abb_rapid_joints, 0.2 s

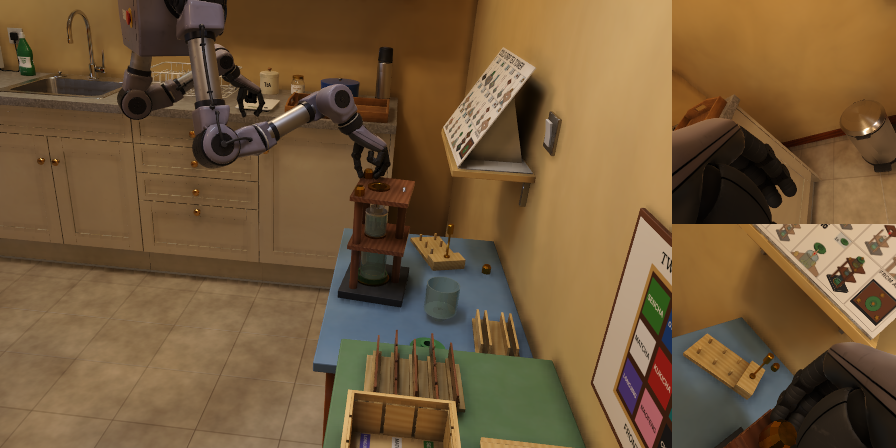R joints -8 23 119 6 -77 28, 432 -387 303, -1 -1 -100, 95 -31 -1, 24, tips 15 26 124, 22 66 125, 5 65 125, -12 42 56, -28 40 51. L joints -20 3 139 0 -80 0, 346 285 320, 2 5 -100, -100 2 -2, 31, tips 15 -24 125, 23 -70 125, 5 -69 125, -11 -40 66, -27 -37 59. Torso joints 700. Base. Camera -352 -1622 792, 45 80 -40, 88 -47 5
T_ROB_R: MoveAbsJ [-7.7,22.8,119.4,5.9,-77.3,28.1], vmax, fine, tool0;
T_ROB_R: g_MoveTo 24.2;
T_ROB_R: Set_thumb [15.2,26.5,124.4];
T_ROB_R: Set_index [22.2,65.9,125.0];
T_ROB_R: Set_middle [5.0,65.4,124.9];
T_ROB_R: Set_ring [-11.7,42.1,55.7];
T_ROB_R: Set_little [-27.8,40.4,50.7];
T_ROB_L: MoveAbsJ [-19.9,2.8,138.6,-0.1,-80.4,-0.2], vmax, fine, tool0;
T_ROB_L: g_MoveTo 30.6;
T_ROB_L: Set_thumb [15.0,-23.9,124.7];
T_ROB_L: Set_index [22.5,-69.7,125.4];
T_ROB_L: Set_middle [5.0,-69.3,124.8];
T_ROB_L: Set_ring [-11.3,-40.0,65.8];
T_ROB_L: Set_little [-27.0,-37.4,59.1];
Set_torso [700.1];
Set_base [0.0,0.0,0.0];

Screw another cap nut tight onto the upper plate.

T_ROB_R: MoveAbsJ [-11.7,38.4,119.7,32.3,-65.4,10.4], vmax, fine, tool0;
T_ROB_R: g_MoveTo 24.1;
T_ROB_R: Set_thumb [15.2,26.6,124.5];
T_ROB_R: Set_index [22.2,65.8,125.0];
T_ROB_R: Set_middle [5.0,65.5,124.9];
T_ROB_R: Set_ring [-11.7,42.1,56.7];
T_ROB_R: Set_little [-27.5,40.2,51.1];
T_ROB_L: MoveAbsJ [-19.9,2.6,138.6,-0.2,-80.3,-0.4], vmax, fine, tool0;
T_ROB_L: g_MoveTo 30.8;
T_ROB_L: Set_thumb [15.0,-23.8,124.7];
T_ROB_L: Set_index [22.6,-68.8,125.4];
T_ROB_L: Set_ring [-11.6,-40.6,65.4];
T_ROB_L: Set_little [-27.4,-37.2,58.4];
